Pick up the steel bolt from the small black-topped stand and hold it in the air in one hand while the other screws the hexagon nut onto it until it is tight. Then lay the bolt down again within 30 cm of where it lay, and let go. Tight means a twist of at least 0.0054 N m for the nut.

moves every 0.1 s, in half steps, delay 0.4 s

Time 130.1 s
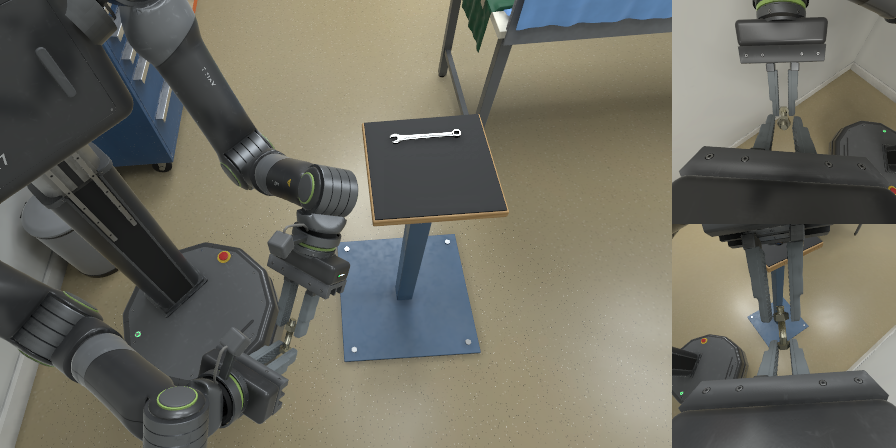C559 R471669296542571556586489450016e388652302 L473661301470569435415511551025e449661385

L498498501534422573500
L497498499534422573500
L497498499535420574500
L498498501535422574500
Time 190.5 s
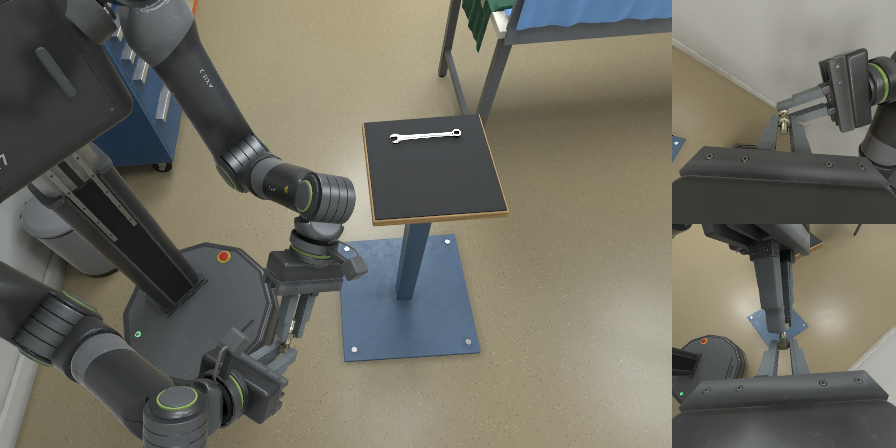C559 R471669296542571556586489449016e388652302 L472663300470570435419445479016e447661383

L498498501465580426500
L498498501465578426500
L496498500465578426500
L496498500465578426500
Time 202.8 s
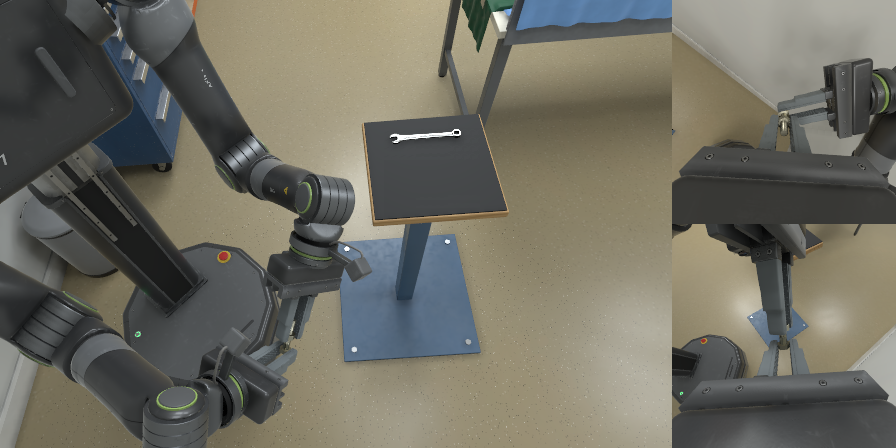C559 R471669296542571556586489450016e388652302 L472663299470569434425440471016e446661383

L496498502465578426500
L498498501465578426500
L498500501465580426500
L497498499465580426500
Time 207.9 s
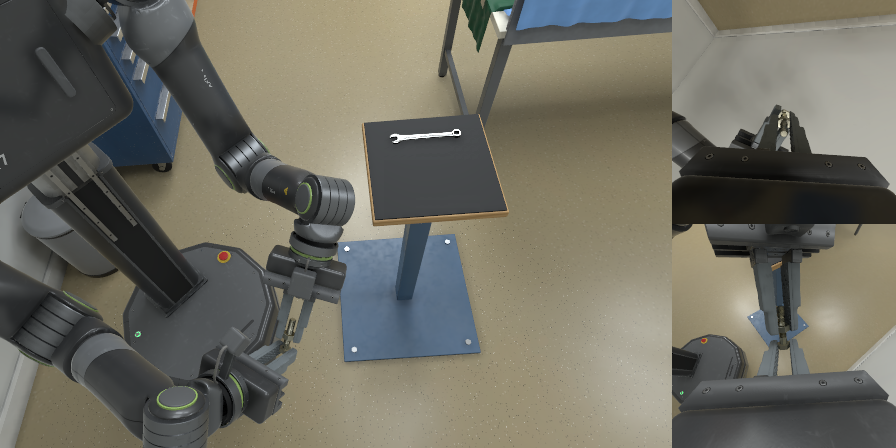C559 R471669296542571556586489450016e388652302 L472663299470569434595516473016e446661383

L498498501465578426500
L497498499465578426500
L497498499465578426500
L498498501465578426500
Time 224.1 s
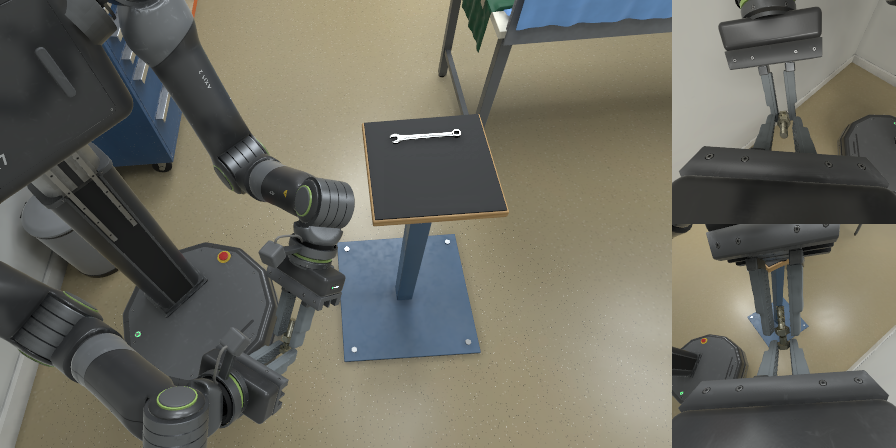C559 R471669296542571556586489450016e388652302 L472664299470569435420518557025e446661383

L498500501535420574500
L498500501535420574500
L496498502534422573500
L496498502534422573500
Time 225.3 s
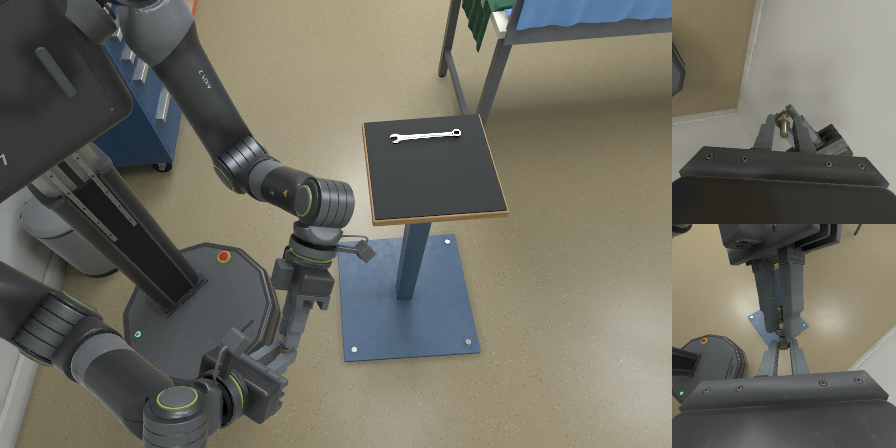C559 R471669296542571556586489450016e388652302 L472664299470569434544449426025e446661383

L497498499520456542500
L497498499505484513500
L498500501501498502500
hold
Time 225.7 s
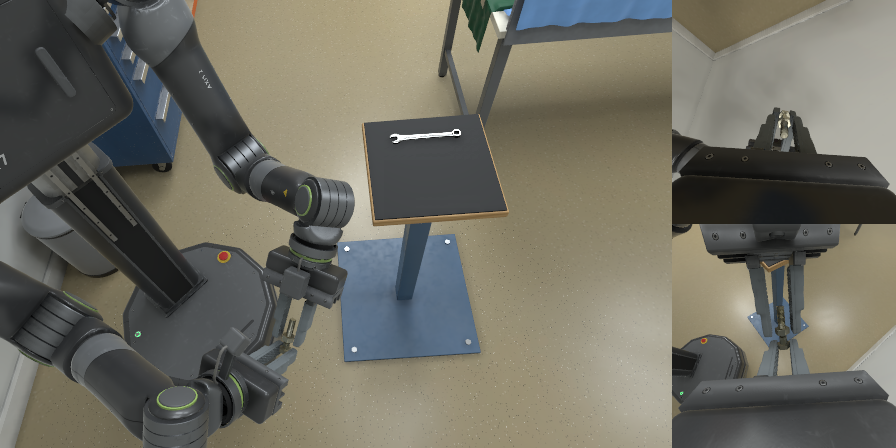C559 R471669296542571556586489450016e388652302 L472664299470569434593506464025e446661383

hold
L496498502485534467500
L496498502471566436500
L498498501466576427500
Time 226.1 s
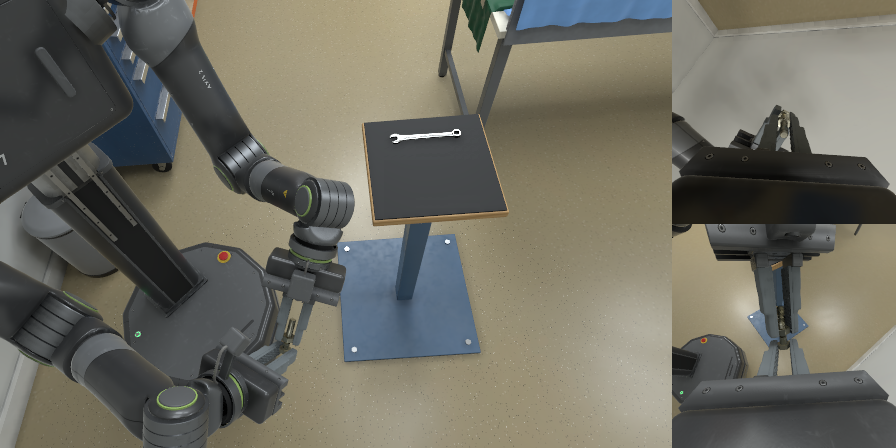C559 R471669296542572556586489450016e388652302 L472664298470569434595520477016e446661383

L498500501465578426500
L498500501464578424500
L498498501465578426500
L498498501465578426500
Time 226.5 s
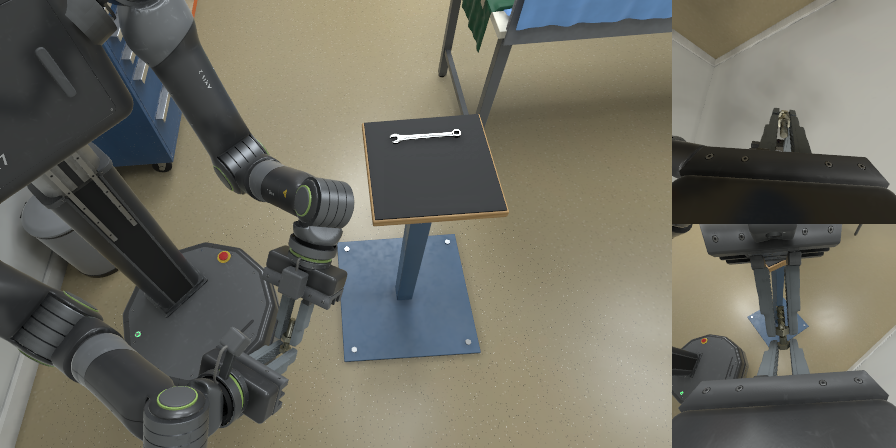C559 R471669296542571556586489450016e388652302 L472664299470569435583486447016e446661383

L497498499465578426500
L497498499465578426500
L498498501465578426500
L498498501465578426500
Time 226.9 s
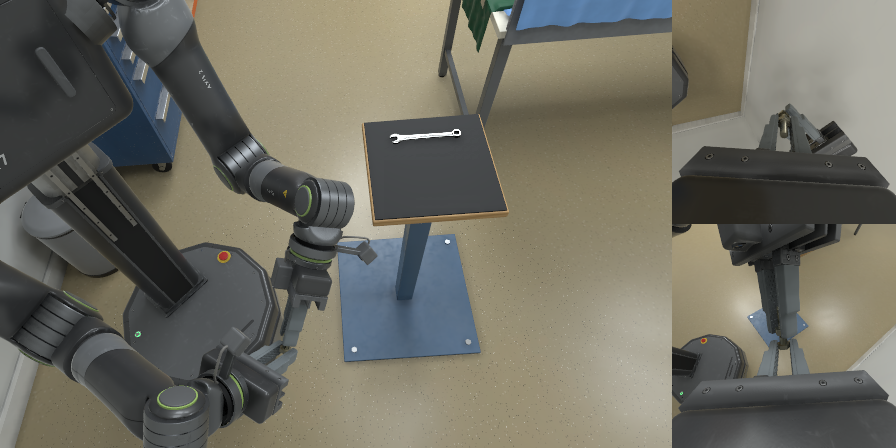C559 R471669296542572556586489450016e388652302 L472664299470569435518437425016e446661383

L498498501465578426500
L497498499465578426500
L497498499465578426500
L497498499465580426500
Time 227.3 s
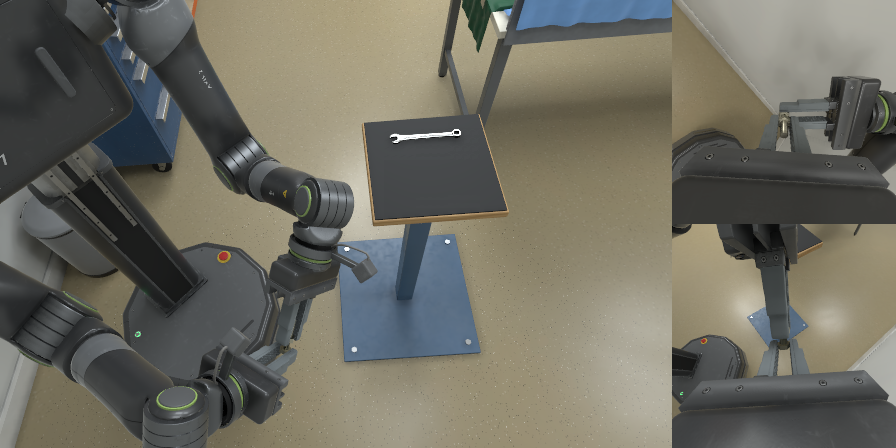C559 R471669296542571556586489449016e388652302 L472664298470569435440433457016e445661383

L498498501465580426500
L498498501465578426500
L496498502465578426500
L496498500466578427500
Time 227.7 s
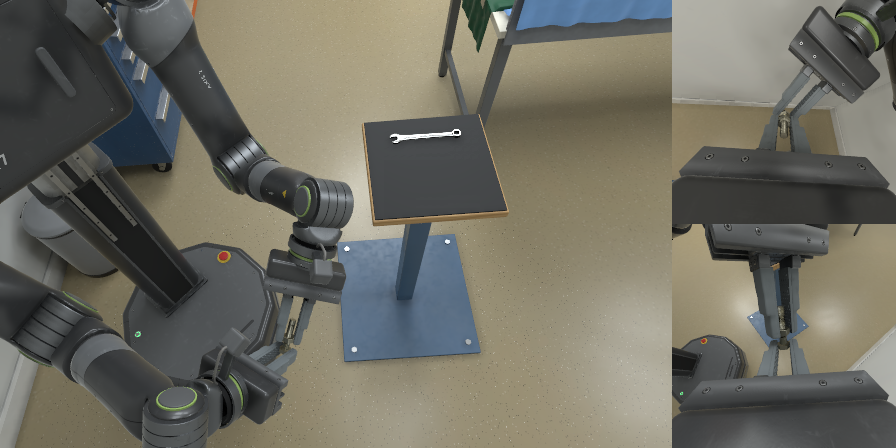C559 R471669296542571556586489450016e388652302 L472664298470569434405477519016e445661382

L497498499466580427500
L497498499465580426500
L498498501465578426500
L496498502465578426500
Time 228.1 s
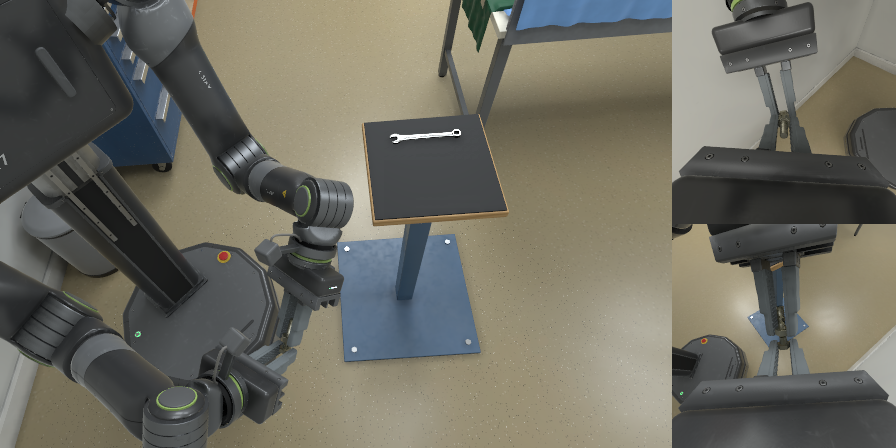C559 R471669296542571556586489450016e388652302 L472664298470569434437538568016e445661383

L496498502468574431510
L496498502480546458509
L498500501494514485500
hold
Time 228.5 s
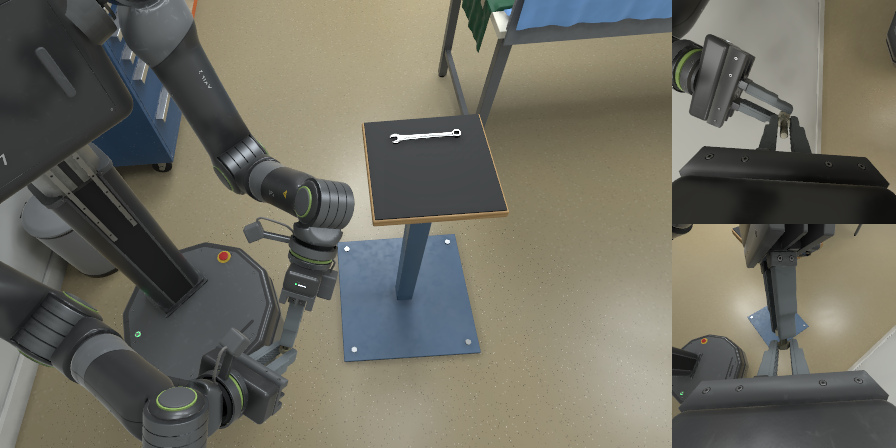C559 R471669296542571556586489450016e388652302 L472664298470569434515571568016e445661383

L496498502500500500500
hold
hold
hold
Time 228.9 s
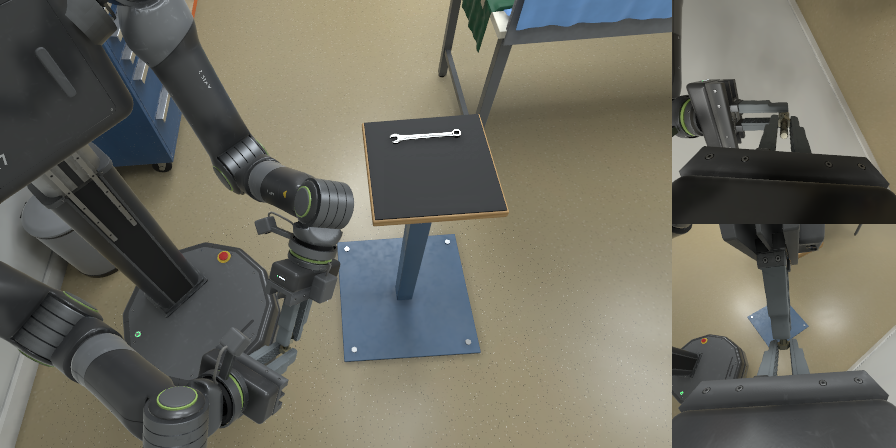C559 R471669296542571556586489450016e388652302 L472664298470569434551570551016e445661382

hold
hold
hold
hold
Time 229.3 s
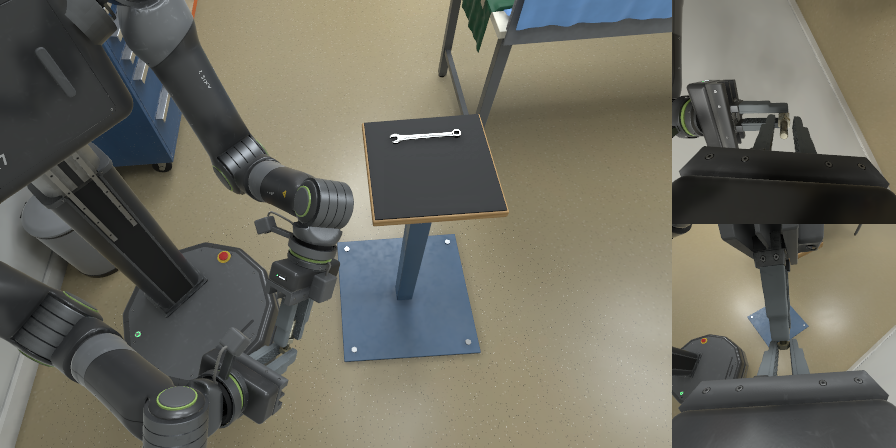C559 R471669296542571556586489450016e388652302 L472664298470569434551570551025e445661383

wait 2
L498498501515466533500
L498498501529434564500
L498498501534422573500
L497500499535422574500
L497500499535422574500
L498498501535422574500
L496498502534422573500
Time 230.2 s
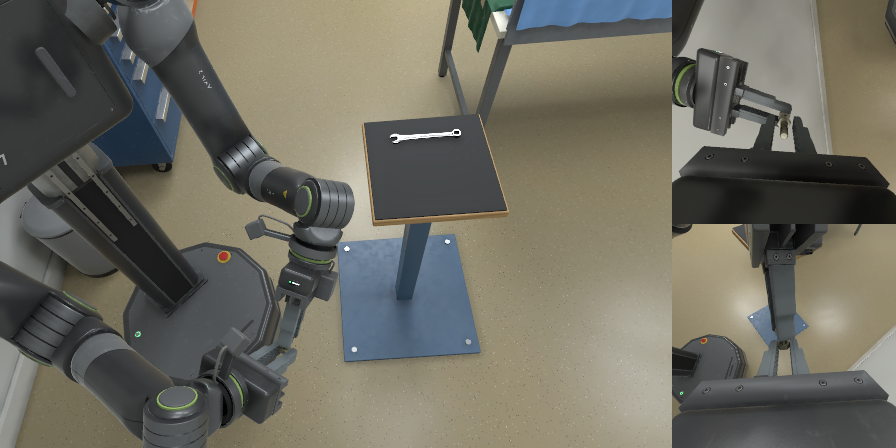C559 R471669296542571556586489450016e388652302 L472664298470569434508570571025e446661383

L498498501534422573500
L498498501535420574500
L498498501535420574500
L498498501535422574500
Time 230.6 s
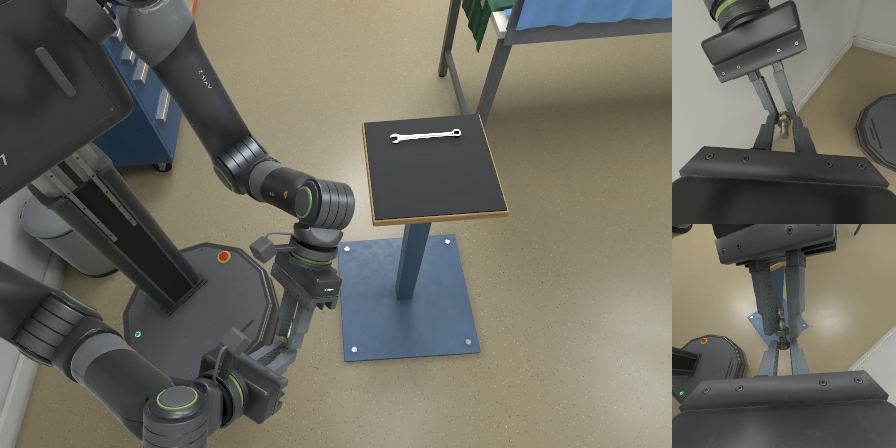C559 R471669296542571556586489450016e388652302 L472664298470569435433533566025e446661382

L498498501535422574500
L498498501534422573500
L496498502534422573500
L496498502535422574500
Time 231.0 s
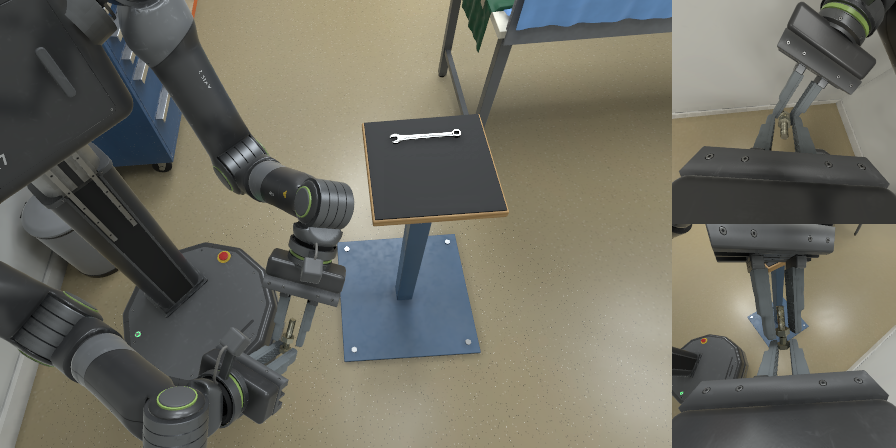C559 R471669296542571556586489450016e388652302 L472664298470569434405472514025e445661382

L497498499535422574500
L497500499535420574500
L498500501535420574500
L498498501535422574500
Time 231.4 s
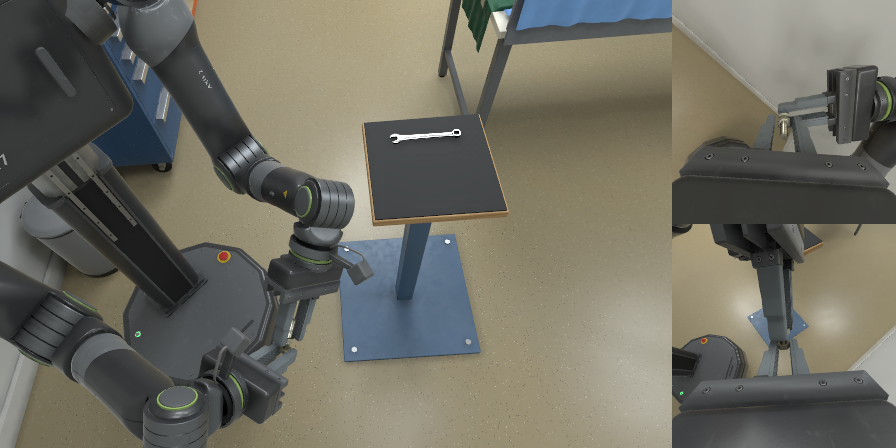C559 R471669296542571556586489450016e388652302 L472664298470569434445431453025e446661383

L498498501534422573500
L498498501535422574500
L496498502535422574500
L498498501535422574500
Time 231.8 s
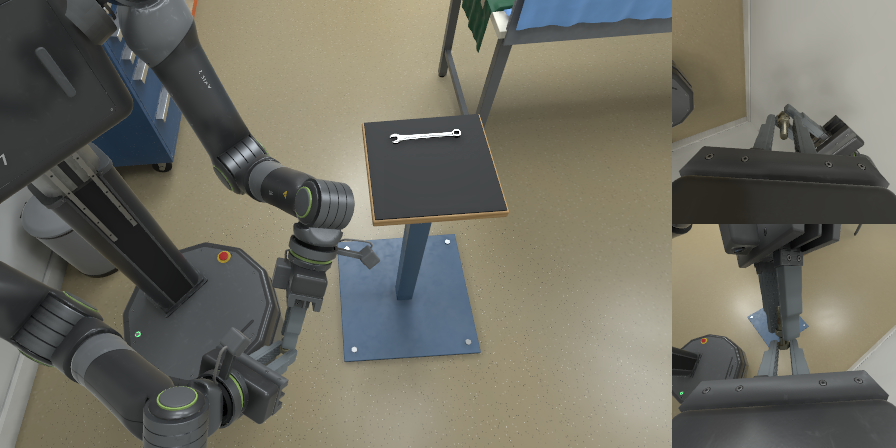C559 R471669296542571556586489450016e388652302 L472664298470569434525439425025e445661383

L498498501532428569475
L498498501520456542500
L498498501507484514500
hold
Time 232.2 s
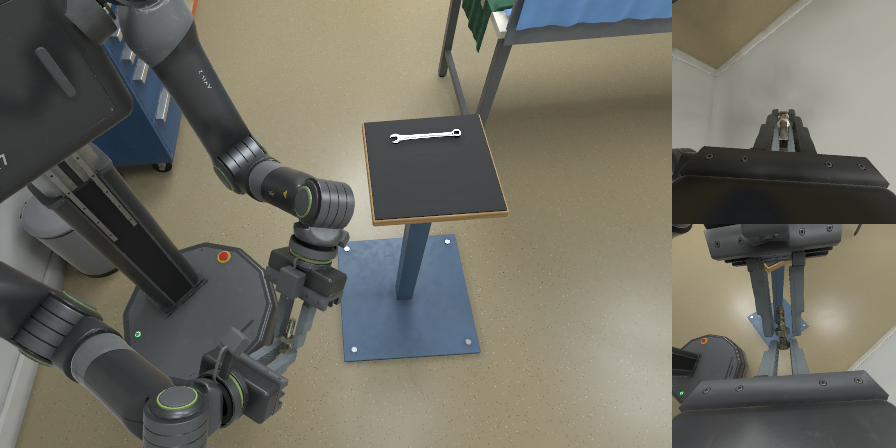C559 R471669296542571556586489450016e388652302 L472664298470569434587491451025e446661383

hold
L498500501
hold
hold
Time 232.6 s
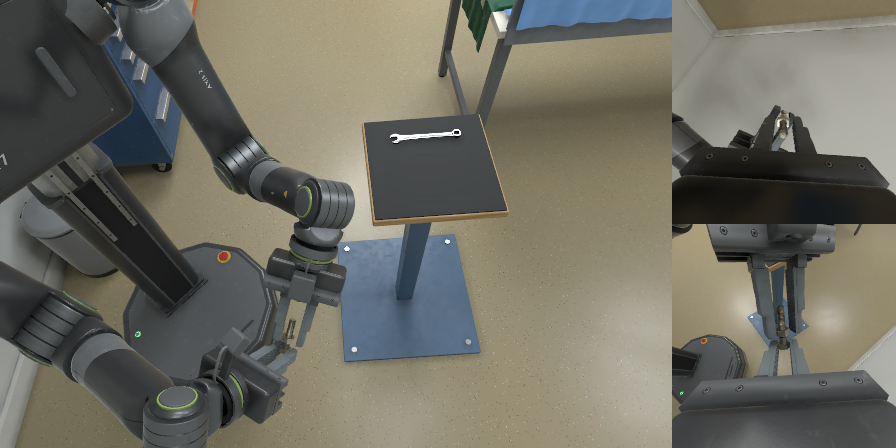C559 R471669296542571556586489450016e388652302 L472664298470569434595520477022e446661382

hold
L498498501485534467500
L498498501471568436500
L498500501465578426500
L497500499465578426500
L498500501465576426500
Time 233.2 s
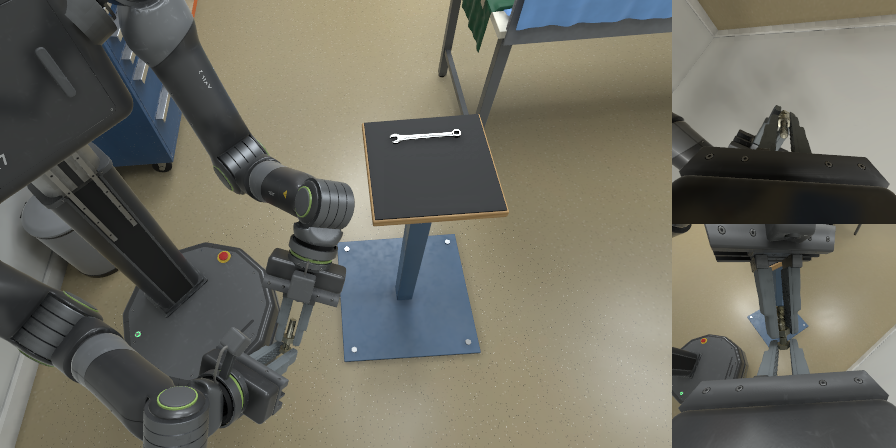C559 R471669296542572556586489450016e388652302 L472664298470569434595520477016e446661382

L498498501465578426500
L498498501465578426500
L499498498465578426500
L499498498465578426500
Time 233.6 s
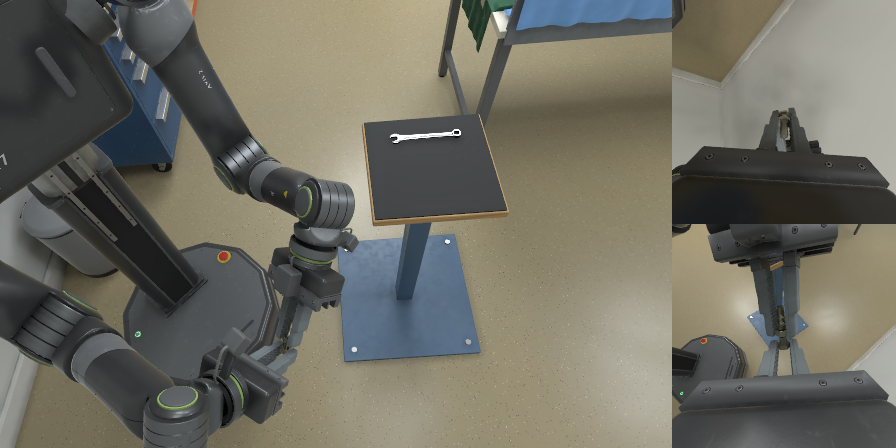C559 R471669296542572556586489449016e388652302 L472664298470569435564464432016e446661382

L497498499465578426500
L497498499465578426500
L497498499465578426500
L497498499465578426500
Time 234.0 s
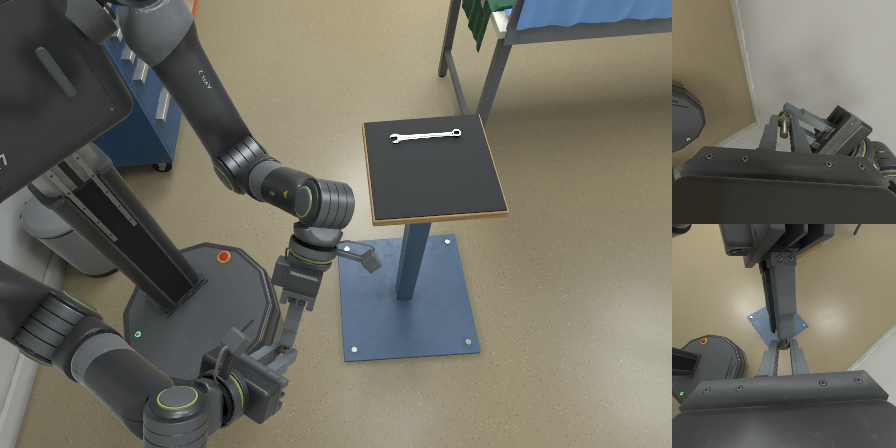C559 R471669296542572556585489449016e388652302 L472664298470569435487429431016e446661382

L497498499465578426500
L497498499465578426500
L497498499465578426500
L497498499465580426500
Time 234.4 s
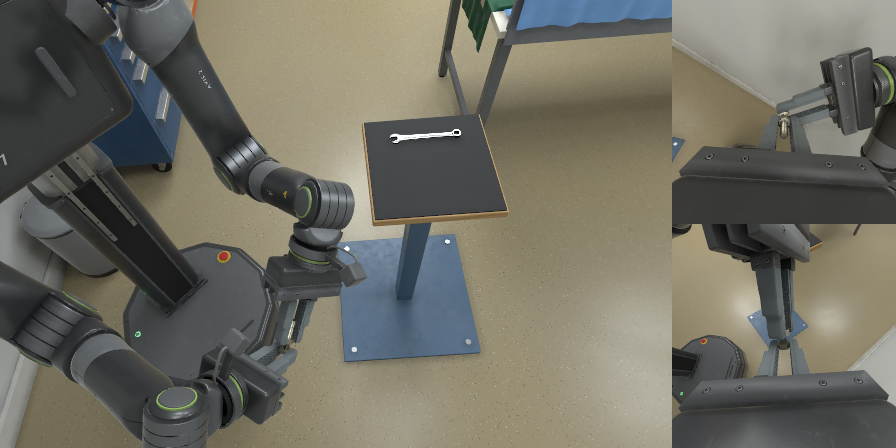C559 R471669296542571556586489449016e388652302 L472664298470569435419445479016e445661382

L497498499465580426500
L497498499465578426500
L497498499465578426500
L497498499465578426500
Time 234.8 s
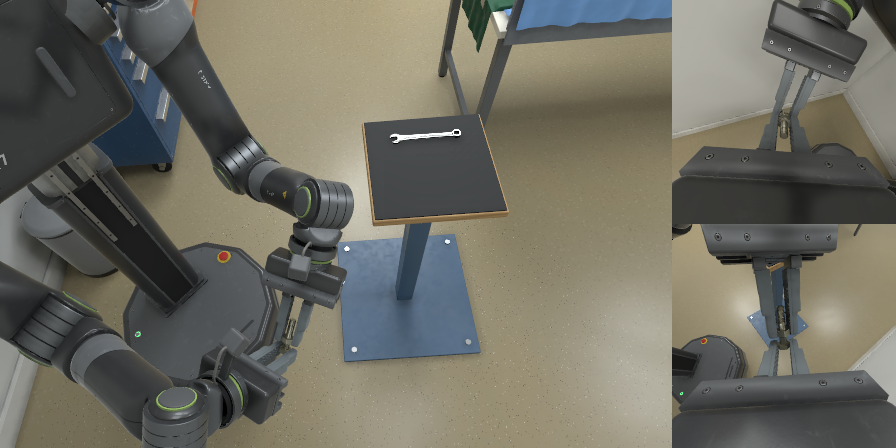C559 R471669296542571556586489450016e388652301 L472664298470569435409500542016e445661382

L497498499465580426500
L498498501465580426500
L498500501468574431510
L498500501479544457509
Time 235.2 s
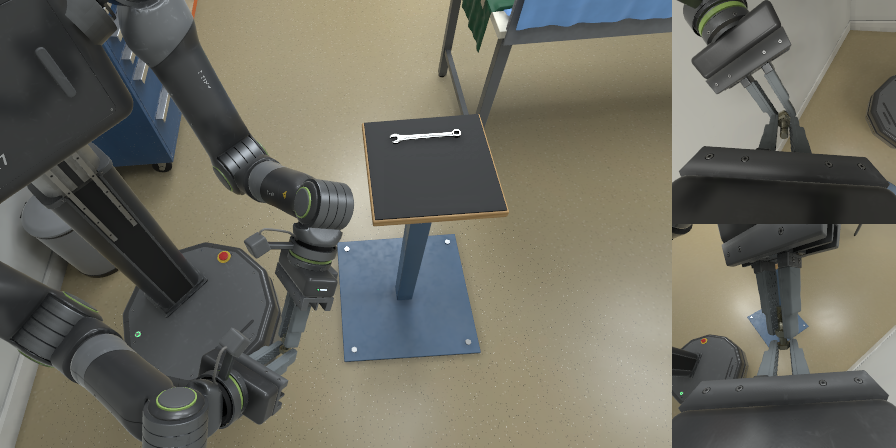C559 R471669296542571556586489450016e388652301 L472664298470569434464555575016e445661382

L498498501493514486500
hold
hold
hold
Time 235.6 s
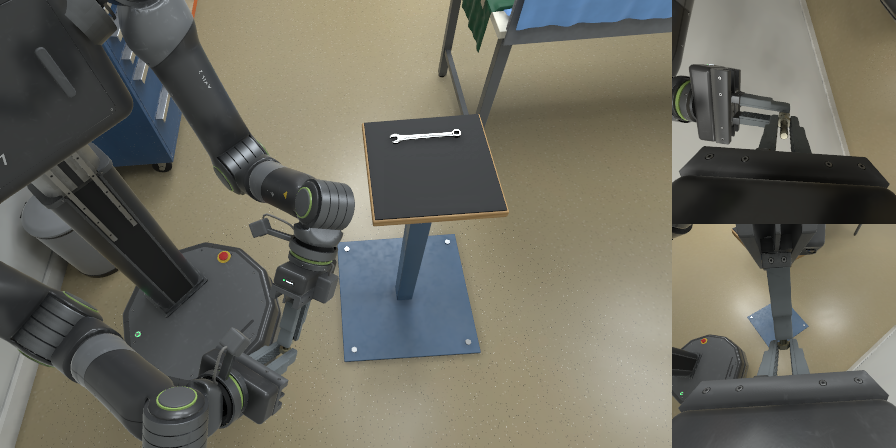C559 R471669296542571556586489450016e388652302 L472664298470569435543571556016e446661382

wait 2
L496498500514468531500
L496498500531434563500
L498500501534422573500
L498500501534422573500
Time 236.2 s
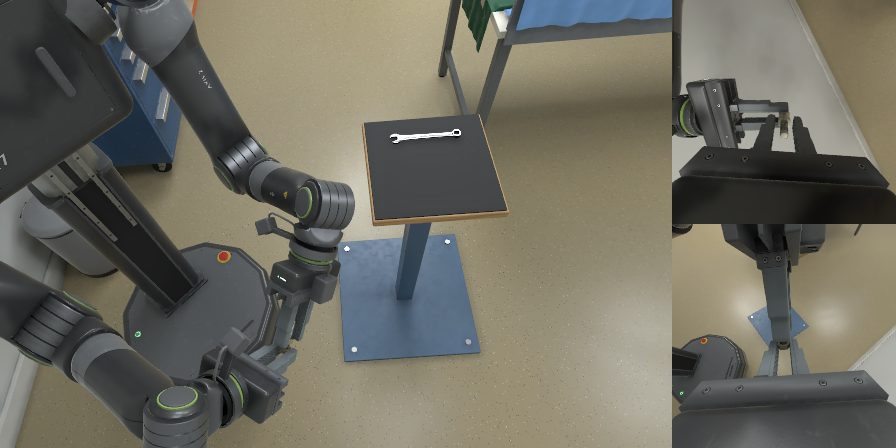C559 R471669296542571556586489450016e388652302 L472664298470569434550570551025e446661382

L498498501535422574500
L498498501535422574500
L498498501535422574500
L496498502535420574500
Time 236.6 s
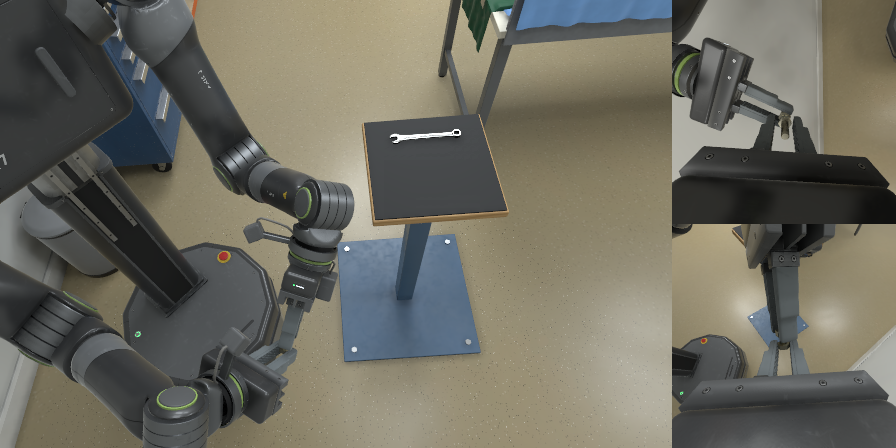C559 R471669296542571556586489450016e388652302 L472664298470569434498568573025e445661382

L496498502535420574500
L498500501534422573500
L498498501534422573500
L498498501535420574500
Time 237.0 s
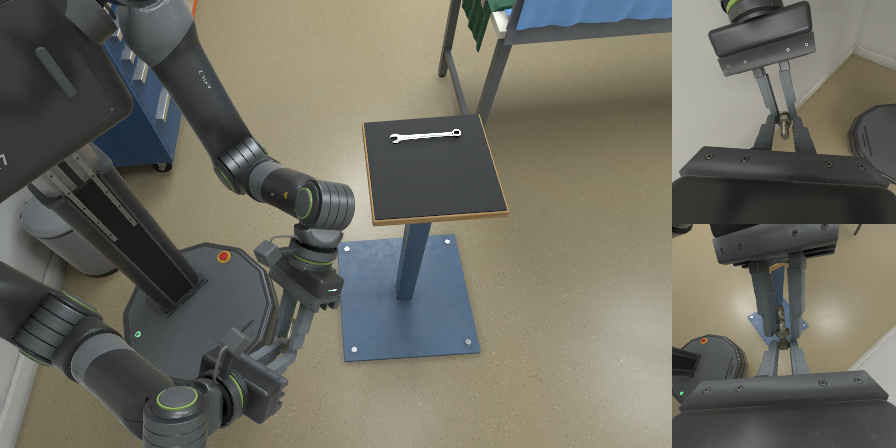C559 R471669296542571556586489450016e388652302 L472664298470569435426526562025e446661382

L498498501535422574500
L497498499535422574500
L498498501535422574500
L496498502534422573500
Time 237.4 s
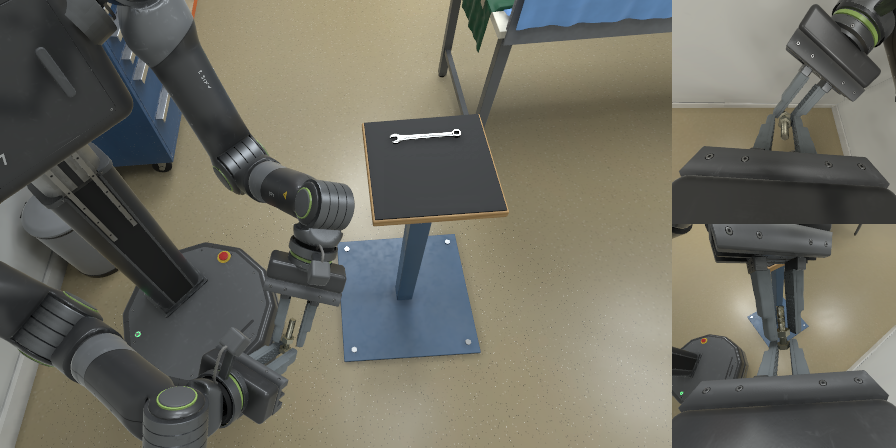C559 R471669296542571556586489450016e388652302 L472664298470569435406465506025e445661382

L496500502534420573500
L497498499535420574500
L498498501535422574500
L498498501535422574500
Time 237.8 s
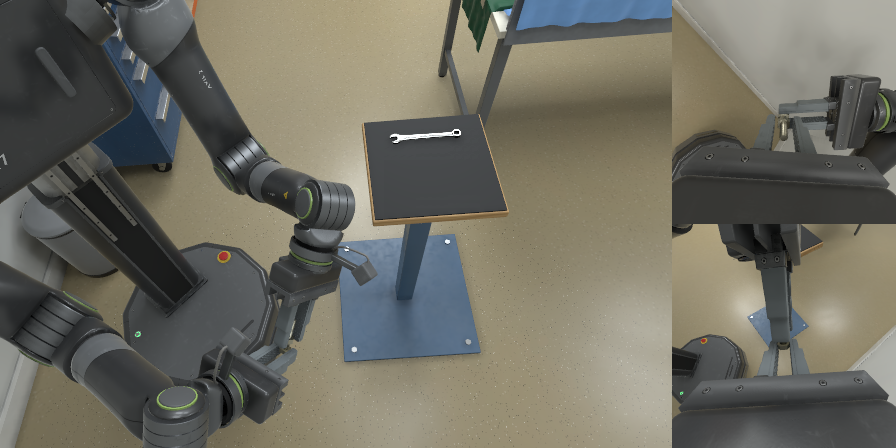C559 R471669296542571556586489450016e388652302 L472664298469569435454429446025e446661382

L498500501535422574500
L498498501535422574500
L496498502535422574500
L496498502532428569475
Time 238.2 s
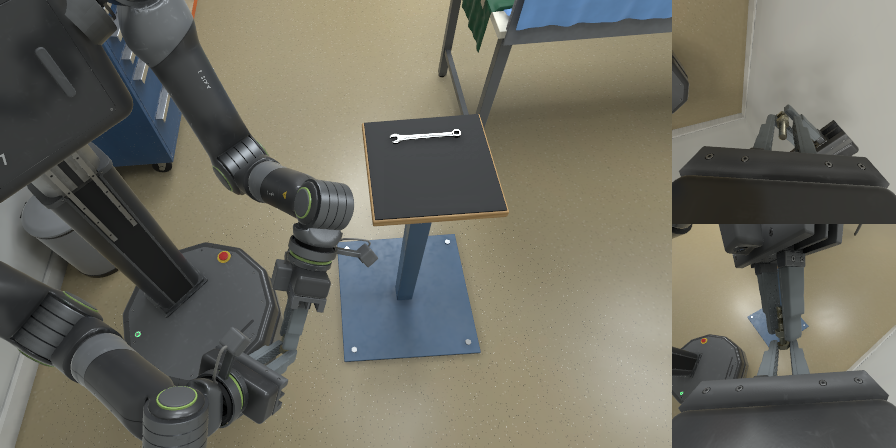C559 R471669296542571556586489450016e388652302 L472664298470569434535444425025e445661382

L498498501520454542500
L498498501507484514500
hold
hold
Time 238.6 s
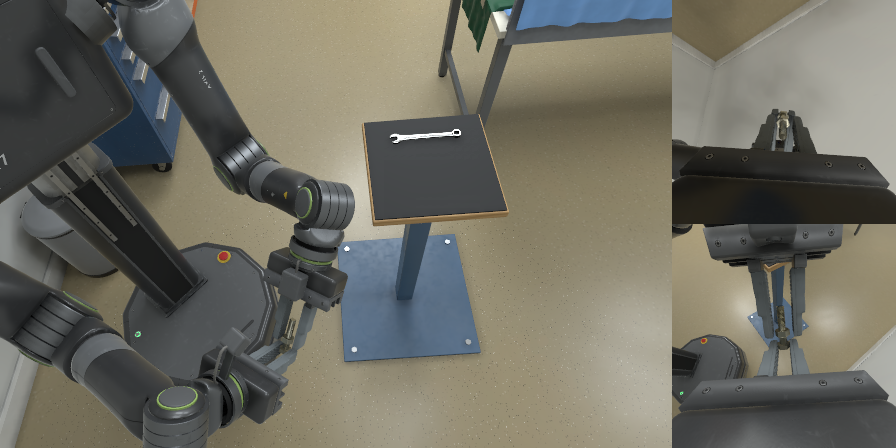C559 R471669296542571556586489450016e388652302 L472664298470569434590499457025e445661382

hold
hold
hold
L498498501485534467500
